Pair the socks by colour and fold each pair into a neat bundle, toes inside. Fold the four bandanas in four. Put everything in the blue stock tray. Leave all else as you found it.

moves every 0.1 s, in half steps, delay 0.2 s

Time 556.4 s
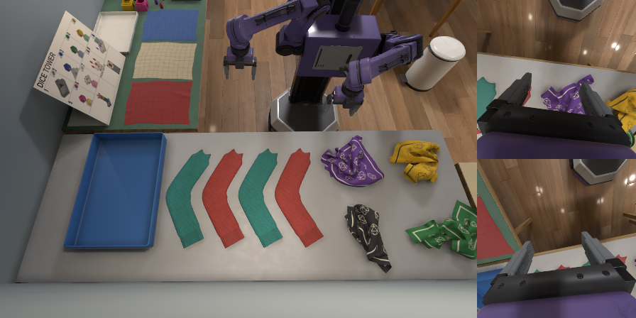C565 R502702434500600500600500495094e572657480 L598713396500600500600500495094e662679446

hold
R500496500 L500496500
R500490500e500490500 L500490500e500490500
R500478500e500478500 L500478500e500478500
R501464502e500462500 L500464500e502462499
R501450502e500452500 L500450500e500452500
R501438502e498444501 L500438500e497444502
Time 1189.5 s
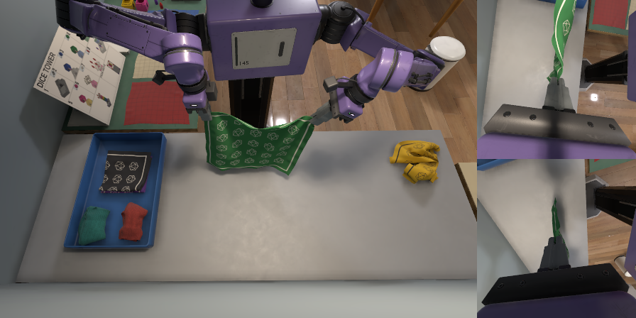C565 R479651350510599499505500600002e404605397 L552651347453588502505500600002e636646389

L501500502
hold
hold
hold
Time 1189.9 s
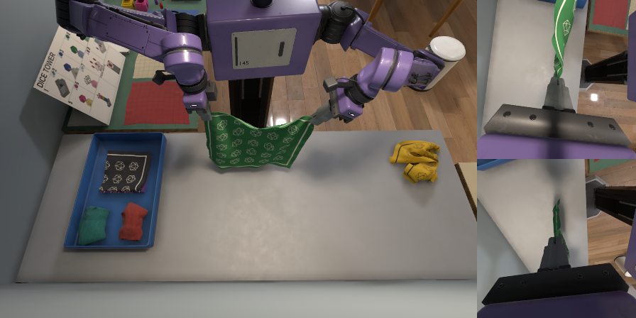C565 R479651350510599499505500600002e404605397 L553651347453588502505500600002e636646389

hold
hold
hold
hold
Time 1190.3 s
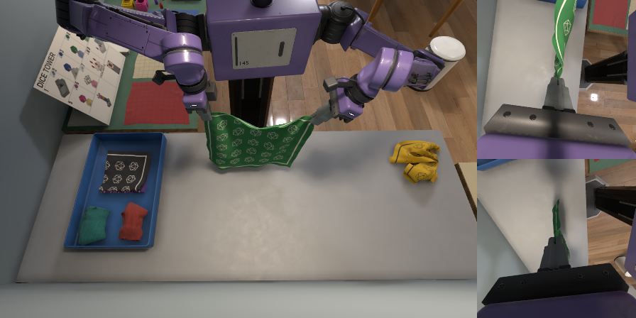C565 R479651350510599499505500600002e404605397 L553651347453588502505500600002e636646389

hold
hold
hold
hold
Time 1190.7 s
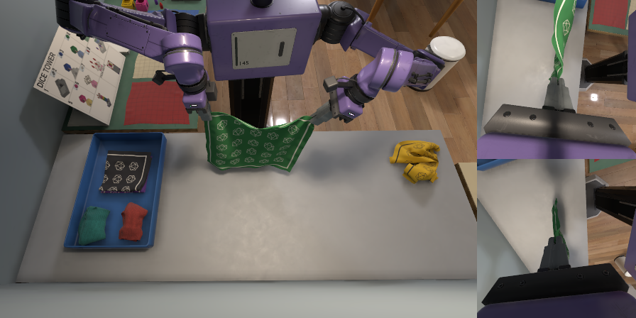C565 R479651350510599499505500600002e404605397 L553651347453588502505500600002e636646389

hold
hold
hold
hold
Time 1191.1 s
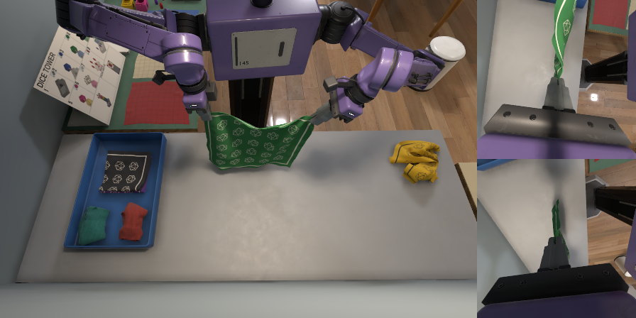C565 R479651350510599499505500600002e404605397 L553651347453588502505500600002e636646389

hold
hold
hold
hold
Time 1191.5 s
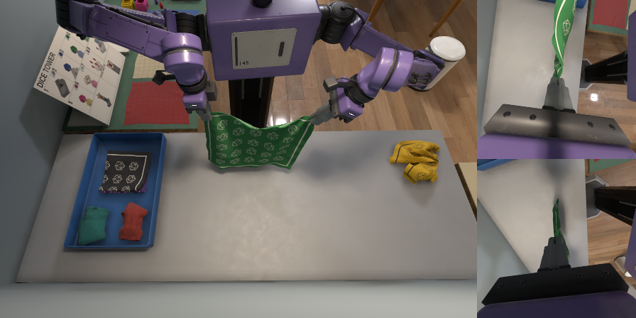C565 R479651350510599499505500600002e404605397 L553651347453588502505500600002e636646389

hold
R500510507 L501512504
R499524513 L501524512501500497500
R497542517 L503542515499500496500
R496554515 L503554515501500494500
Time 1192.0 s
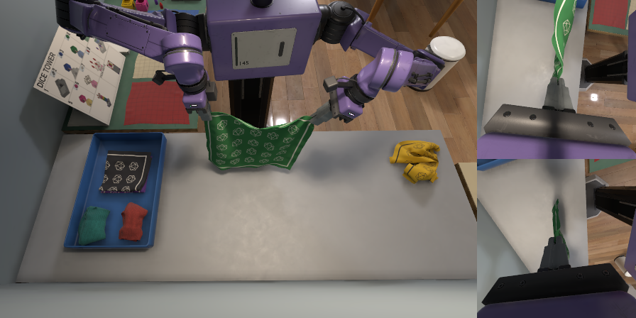C565 R479652351510599499505500600002e403605397 L553652347453588502505500600002e636647390

R495562506 L503562505500502493500
R497564495 L504564495
R496562473 L503562473500500493500
R497558453 L502560454500500493500
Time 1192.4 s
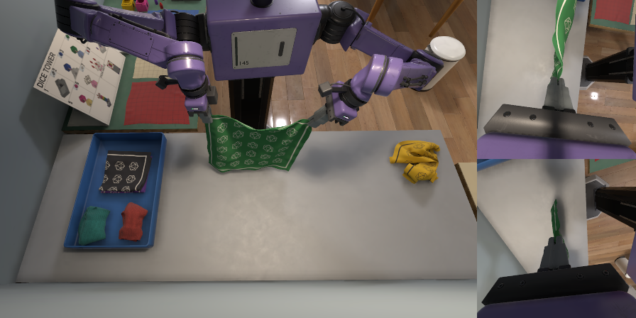C565 R478660353510599499505500600002e401609396 L553660349456590502505500600002e638650392

R495554440 L499554440
R496552435 L499550435498500494500
R496548435e515516463 L496548435e476516475
R496544435496500501500 L498544433495498496500e476516475
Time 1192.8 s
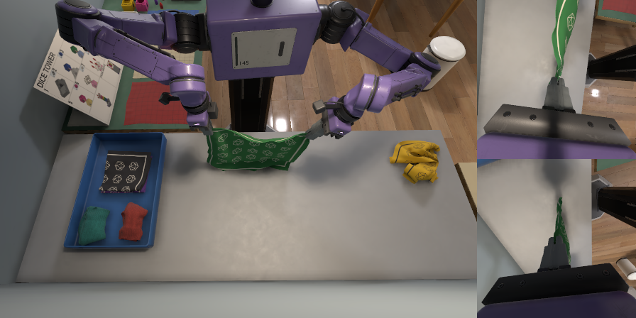C565 R478670346510599500505500600002e403611391 L553670342459591503505500600002e636652389

R497542432494500502500 L498542433493498497500
R497540432491500501500 L497540432492498498500
R497540429491502501500 L497540432492498498500
R497538429491502501500 L495540430492498498500
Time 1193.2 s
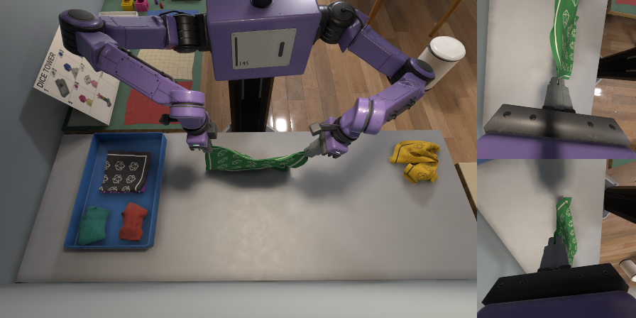C565 R477677335509600498505501600002e406613385 L553677331461592501505501600002e631654385

R497538429491502501500 L498542431491498497500
R497540429490500502500 L498542431491498497500
R495540430491500501500e520520466 L497542432492498498500
R497542432490500500500 L497542432492498498500
